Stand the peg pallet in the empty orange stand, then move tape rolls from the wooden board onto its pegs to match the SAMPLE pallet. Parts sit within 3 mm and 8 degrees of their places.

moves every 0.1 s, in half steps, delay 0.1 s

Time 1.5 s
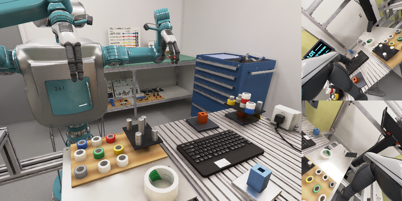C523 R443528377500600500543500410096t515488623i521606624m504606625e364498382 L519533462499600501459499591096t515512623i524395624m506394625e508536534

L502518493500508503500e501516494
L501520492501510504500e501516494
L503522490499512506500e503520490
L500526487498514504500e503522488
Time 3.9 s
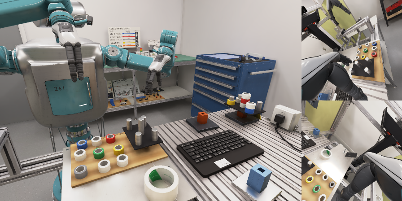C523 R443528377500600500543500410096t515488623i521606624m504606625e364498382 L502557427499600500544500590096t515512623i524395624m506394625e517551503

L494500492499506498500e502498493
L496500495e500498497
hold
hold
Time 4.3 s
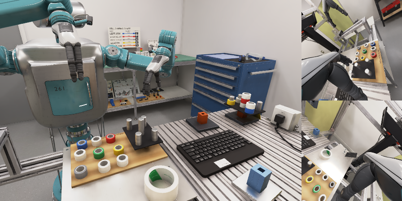C523 R443528377500600500543500410096t515488623i521606624m504606625e364498382 L500557425500600500548500588096t515512623i524395624m506394625e517551502

hold
hold
R488500494 L495496486500516500500t500497501i500506501m500503500
R472500487 L485492468500532500500t500492501i500512501m500509500
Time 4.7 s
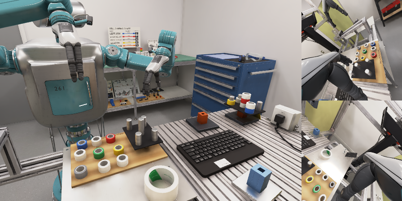C523 R443528377500600500543500410096t515488623i521606624m504606625e364498382 L500557425500600500549500587096t515512623i524395624m506394625e517551502

R448500472 L470490442500538500500t500489501i500514501m500512500
R426500464 L462496425500538500500t500488500i500512500m500512500
R414500458 L460514420500538500500t500489500i500511500m500512500e487498406
R410500456 L462538425500538500500t500488500i500511500m500512500e483502427
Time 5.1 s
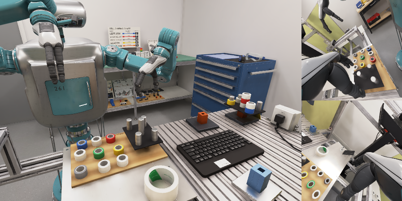C523 R428528369500600500543500410096t515488623i521606624m504606625e349501376 L493557410499600500574500568072t515498624i524413626m506409625e515553479

R408500457 L473562445499536498500t500486500i500511500m500512500
R408498457 L482576464499536498500t500488500i500511500m500512500
R408500457e411516496 L491566482500528500500t500489500i500511500m500512500
R410500456e413516502 L497548492500518500500t500490500i500506500m500510500
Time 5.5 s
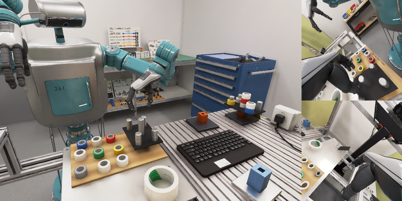C523 R411528361500600500543500410096t515488623i521606624m504606625e334504373 L489569401500600500587500548046t515485624i524425626m506422625e512556471

R414498458e421518506 L500524500t500496500i500504500m500505500
R419500461e426518509 L501508502499502498500t500497500m500503500
R439500471e446514509 Lt500501500i500502500
R462500481 L500500500500500500500t500495499i500504499m500504499
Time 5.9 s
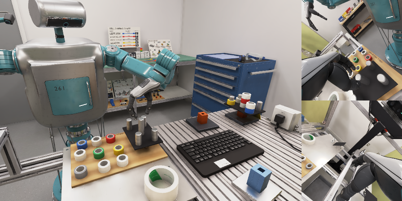C523 R393528352500600500543500410096t515488623i521606624m504606625e316508374 L488574401500600500590500543034t515478624i524430626m506429625e511559470

R483500491 L500500500t500499500i500501500m500501500
Lt500498500i500499500
R500500500
hold
L500502500
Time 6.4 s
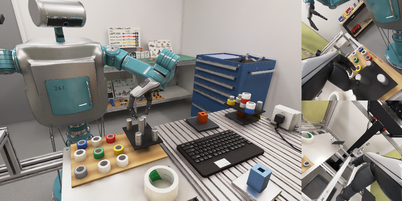C523 R389528351500600500543500410096t515488623i521606624m504606625e311509375 L488574401500600500590500543030t515476624i524431626m506431625e510559470

L500516500
L498532501
L498544501
L500550500t500498500i500503500m501503500
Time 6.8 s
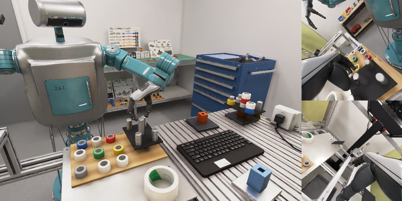C523 R389528351500600500543500410096t515488623i521606624m504606625e311509375 L488580401500600500590500543030t515476624i524430626m506431625e510561472

L500538500t500495500i500505500m501505500
L500520500i500505500m500505500
L500508500t500496500i500506500m500505500
Lt500496500i500506500m500505500
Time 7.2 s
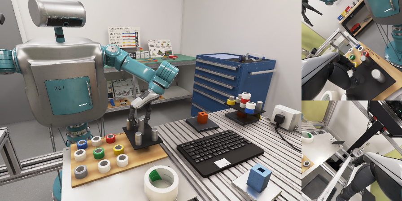C523 R389528351500600500543500410096t515488623i521606624m504606625e311509375 L488585401500600500590500543021t516472624i524436626m506436625e509564473

Lt500501500i500506500m500505500
Lm500500499
L500500500t500491498i499504499m499504498
Lt501481494i498507497m499507496
Lt502478493i498508496m499509496
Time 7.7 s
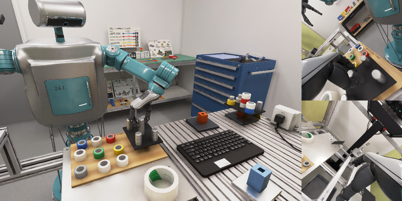C523 R389528351500600500543500410096t515488623i521606624m504606625e311509375 L488586401500600500590500543017t515472624i524440626m506438625e509564473

Lt501483495i499507497m500507497
Li499508497m500508497
hold
hold
L499498498
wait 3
L500488500
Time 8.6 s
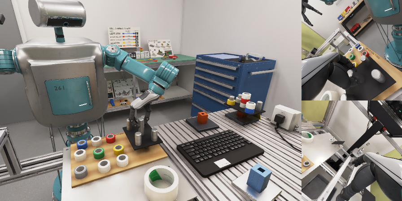C523 R389528351500600500543500410096t515488623i521606624m504606625e311509375 L488586401500600500590500543016t515470624i524440625m506439625e509564473

L500474500
L500450500t501483495
L501426502500498500500t502480494i498510497m500510496
L509410505500484500500t502478493i498511497m500511496
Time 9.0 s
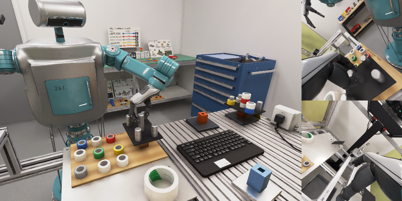C523 R389528351500600500543500410096t515488623i521606624m504606625e311509375 L488576401500600500590500544015t515470624i524440625m506438625e510560471

L519408511500470500500t502477492i497512496m500512495
L537414522500462500500
L552426531500462500500
L565440538500462500500
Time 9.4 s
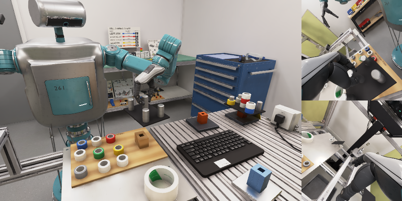C523 R389528351500600500543500410096t515488623i521606624m504606625e311509375 L496558405500600500576500565015t515469624i524440626m507438626e514552475

L573452542500462500500
L578462545500462500500
L580470547500462500500
L580480547500462500500
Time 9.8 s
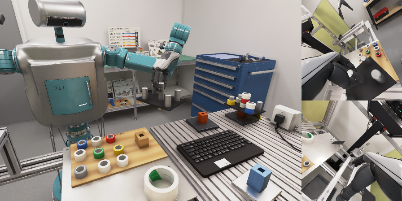C523 R390528351500600500543500410096t515488623i521606624m504606625e311509375 L512550415500600500554500584015t515469624i524440626m507438625e518547487

L582486547500462500500
L584492549500460500500
L584498549500462500500
L584504549502462499500
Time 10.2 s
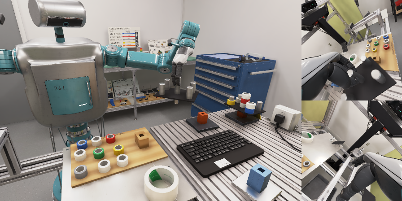C523 R390528351500600500543500410096t515488623i521606624m504606625e311509375 L530549425499600500528500596015t515469624i524440626m507438626e518543499

L582508547500462497500
L580516547500462497500
L580522547500462500500
L577532544500460500500e488468560
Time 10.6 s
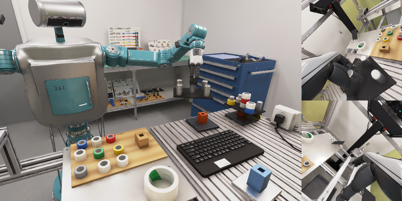C523 R390528351500600500543500410096t515488623i521606624m504606625e311509375 L548553435499600500500500600015t515469624i524440626m507438626e517540511

L570542542500460500500
L558554536500462497500
L547560527500464497500
L526552518500472500500
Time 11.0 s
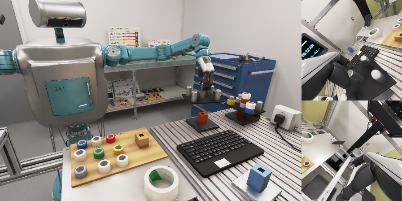C523 R390528351500600500543500410096t515488623i521606624m504606625e312509375 L560563442500600500475500597015t515469624i524440626m507438626e515532520

L509536505500482500500
L500518500500490500500
hold
hold
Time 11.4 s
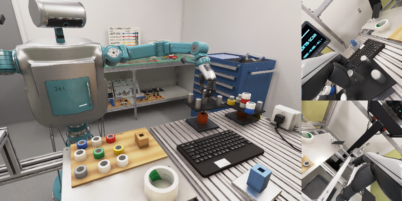C523 R390528351500600500543500410096t515488623i521606624m504606625e312509375 L563570444500600500463500593015t515469624i524440626m507438625e513526524

L500500497500498500500
L502504496499496498500
L500512497
L500520500
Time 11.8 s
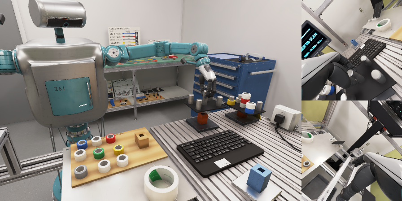C523 R390528351500600500543500410096t515488623i521606624m504606625e312509375 L563572443500600500461500592015t515469624i524440626m507438626e513526524

L498532501
L497540502
L497538502
L498528501500500500500
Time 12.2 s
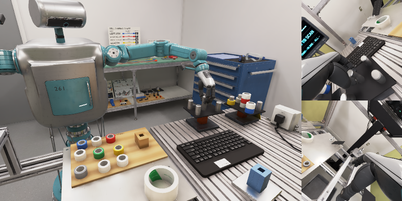C523 R390528351500600500543500410096t515488623i521606624m504606625e312509375 L563580443500600500461500592015t515469624i524440626m507438625e513526524

L498514501
hold
hold
hold
hold
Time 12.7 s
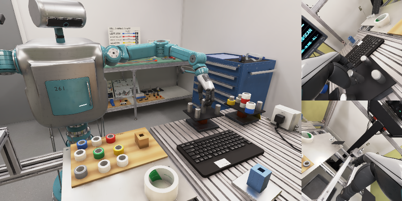C523 R390528351500600500543500410096t515488623i521606624m504606625e312509375 L563582443500600500461500592015t515469624i524440626m507438625e513526524

L500500500t502483494i499508497m499509496
L500498500t501494499i500503499m500503499
Lt500501500i500499500m500499500
Lt500501500i499498500m500498500
Lt500501500i499498500m500498500
L498496501t500501500i500498500m500498500
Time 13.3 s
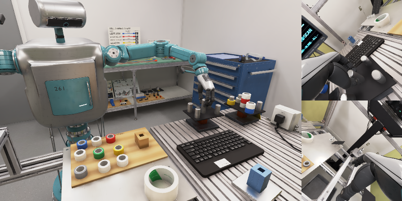C523 R389528351500600500543500410096t515488623i521606624m504606625e312509375 L563582443500600500461500592020t515472625i524438626m507436626e513526524

L495486496t500505500i500493500m500494500
L487472490t500510500i500488500m500490500
L463460473t500512500i500486500m500488500
L437456455500502500500t500508500
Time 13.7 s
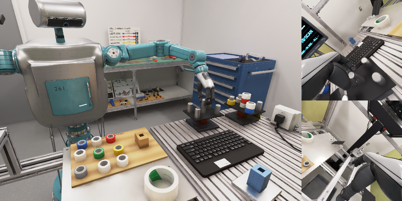C523 R389528351500600500543500410096t515488623i521606624m504606625e312509375 L561578442500600500461500592034t515478625i524429626m507429626e513525524

L419466441501506502500
L414480435501508502500
L413490434500510500500
L410494433500512500500
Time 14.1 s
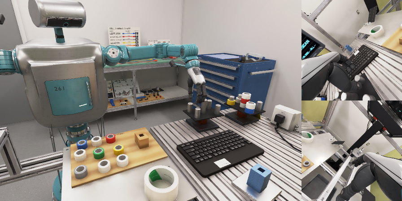C523 R389528351500600500543500410096t515488623i521606624m504606625e312509375 L543571429500600500465500594047t515484625i524422626m507422626e515535519

L410500433498512501500
L410504433498514501500
L410508433500516500500
L409510432500516500500
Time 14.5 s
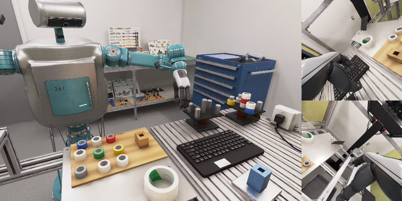C523 R389528351500600500543500410096t515488623i521606624m504606625e312509375 L524571415500600500475500597047t515484625i524422626m507422626e517550504

L409512432500516500500
L410514433500518500500
L411518435500518500500
L411520435500518500500
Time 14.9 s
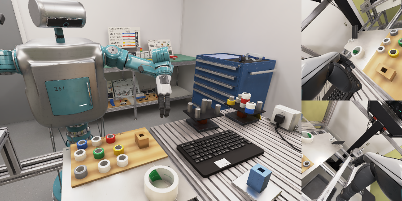C523 R389528351500600500543500410096t515488623i521606624m504606625e312509375 L504574400500600500487500599047t515484625i524422626m507422626e514559485

L411522435498516501500
L413524434498514501500
L413526434500514500500
L411530435500514500500
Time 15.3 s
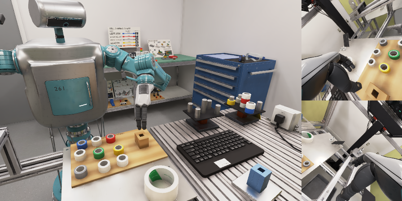C523 R389528351500600500543500410096t515488623i521606624m504606625e312509375 L485579386500600500498500600047t515484625i524422626m507422626e507564468

L414534435498512501500
L416538438498510501500
L422544442500508500500
L429550448499506498500
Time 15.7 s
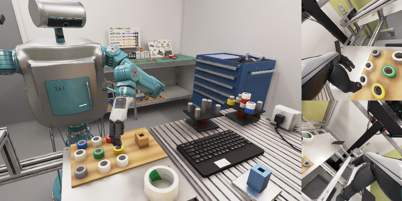C523 R389528351500600500543500410096t515488623i521606624m504606625e312509375 L467587372500600501507499600047t515484625i524422626m507422626e497569454

L452546464
L476536483
L491520495498500501500
L499508498
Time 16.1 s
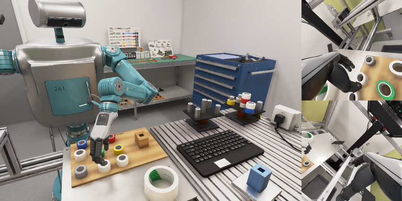C523 R389528351500600500543500410096t515488623i521606624m504606625e312509375 L458596366501600500509500600047t515484625i524422626m507422626e491572450

hold
L501500502
L501502502
L501514502
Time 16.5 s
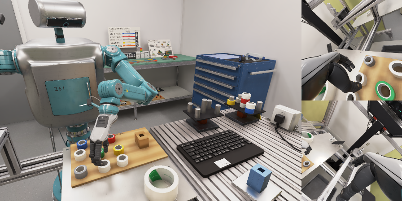C523 R389528351500600500543500410096t515488623i521606624m504606625e312509375 L458596366500600500509500600047t515484625i524422626m507422626e492572451

L500526500
L500538500
L500542500t500495500i500503500m500504500
L500532500t500493500i500506500m500506500
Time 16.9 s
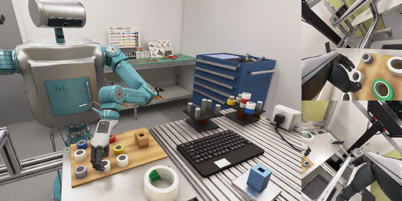C523 R389528351500600500543500410096t515488623i521606624m504606625e312509375 L458603366500600500509500600046t515484625i524422626m507423626e491575453

L500518500
L500508500t500494500i500506500m500506500
Lt500500499i500506500m500501500
Li500503500
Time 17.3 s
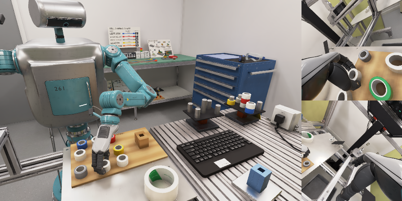C523 R389528351500600500543500410096t515488623i521606624m504606625e312509375 L458606366500600500509500600035t515479625i524429626m507428626e490576453

Lt500494498i500502499m500503498
Lt501487498i499503499m499506498
hold
Lt501489499
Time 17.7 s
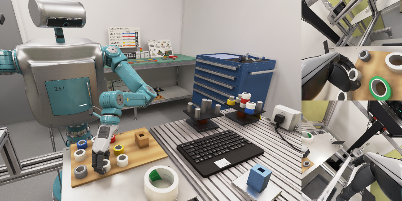C523 R389528351500600500543500410096t515488623i521606624m504606625e312509375 L458606366500600500509500600034t515478624i524429625m506429625e490576453

L503500500i500505499
hold
hold
Lt500489498i499505499
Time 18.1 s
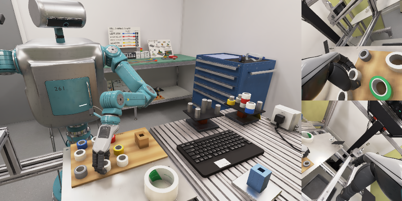C523 R389528351500600500543500410096t515488623i521606624m504606625e312509375 L458606366500600500509500600034t515478625i524429625m506428625e491576454

hold
L501492502e507490499
L504476505
L519456515t501488497m500506498
L542442531
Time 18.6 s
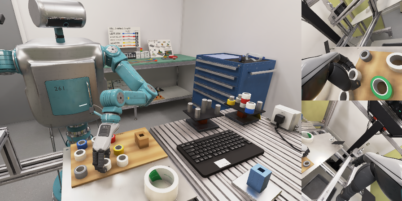C523 R389528351500600500543500410096t515488623i521606624m504606625e312509375 L459603367500600500509500600034t515478624i524429625m506428625e493574454

L563436545i499506498
L574442556t501487497m501507498
L580448560i499507498
L584456562i499507499
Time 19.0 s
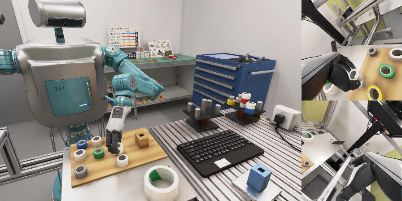C523 R389528351500600500543500410096t515488623i521606624m504606625e312509375 L473590377500600499509501600033t515477624i524429625m506429625e504568464

L585460563
L586464565
L588466564
L588470564
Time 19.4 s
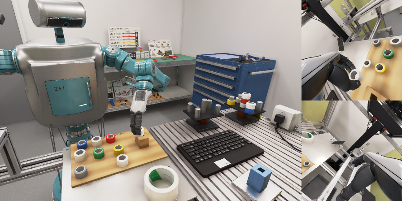C523 R389528351500600500543500410096t515488623i521606624m504606625e311509375 L489582389500600499509501600033t515477624i524429625m507429625e511563476

L589472565
L587474566
L589476565
L589478565
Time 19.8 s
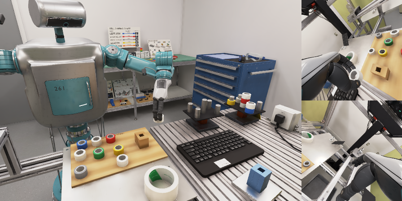C523 R389528351500600500543500410096t515488623i521606624m504606625e311509375 L510575405500600499509501600033t515477624i524429625m507429625e516554496

L590480567
L590480567
L590482567
L590484567
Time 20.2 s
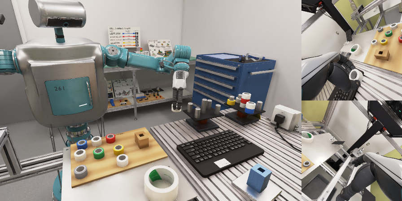C523 R389528351500600500543500410096t515488623i521606624m504606625e311509375 L530571419500600500509500600033t515477624i524429625m507429625e517546509

L590488567
L590490567e499472521
L587494566
L586498565
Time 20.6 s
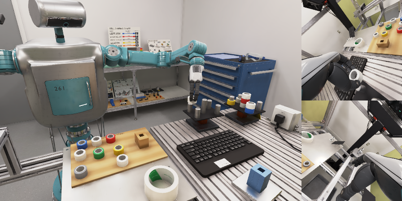C523 R389528351500600500543500410096t515488623i521606624m504606625e312509375 L549568433500600499509501600033t515477624i524429625m507429625e517541514

L572506553
L548514536
L525516519
hold
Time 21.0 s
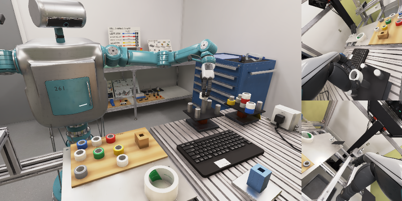C523 R389528351500600500543500410096t515488623i521606624m504606625e312509375 L563570443500600499509501600033t515477624i524429625m507429625e517541512

hold
hold
L502500499
L500502497
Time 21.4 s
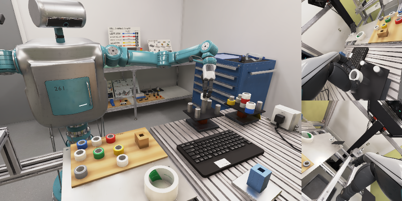C523 R389528351500600500543500410096t515488623i521606624m504606625e312509375 L563570444500600500509500600033t515477624i524429625m507429625e517541512

L499512498
L500522500
L500532500
L500544500
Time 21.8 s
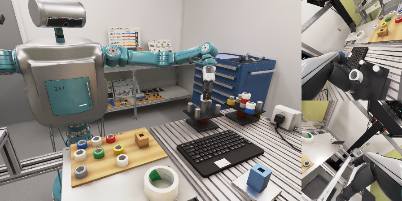C523 R389528351500600500543500410096t515488623i521606624m504606625e312509375 L563574444500600500509500600033t515477624i524429625m507429625e517542513

L500552500
L500556500
L500550500
L500538500t501490498i499505499m500505499
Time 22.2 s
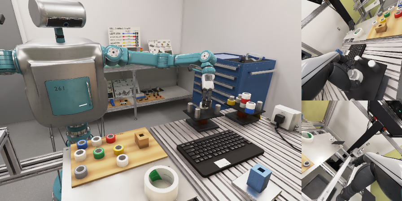C523 R389528351500600500543500410096t515488623i521606624m504606625e312509375 L563585444500600500509500600033t515477624i524429625m507429625e516544514

L500522500t500497500i500502500m500502500
Lt500501500i500499500m500499500
Lt500501500i500498500
Lt500501500i500498500m500498500
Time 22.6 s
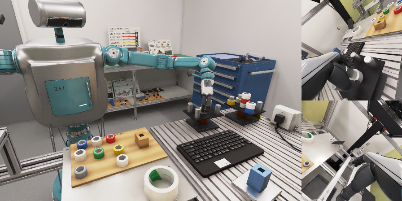C523 R389528351500600500543500410096t515488623i521606624m504606625e312509375 L563588444500600500509500600035t515479624i524429625m507428625e516545514

L500502500t500502500i500497500m500497500
Lt500505500i500495500m500495500
hold
hold
